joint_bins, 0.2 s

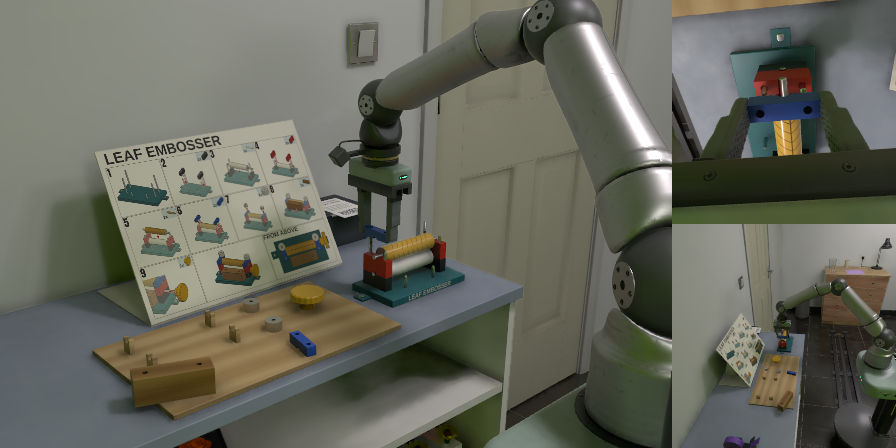R joints 34 48 33 78 -27 62 -87, 635 -154 121, 0 0 -100, 100 -1 0, 57. Torso joints 502. Base. Camera -312 778 576, 71 -63 -32, -66 -75 0

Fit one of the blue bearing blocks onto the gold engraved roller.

128 129 127 129 128 126 128 108 128 128 128 128
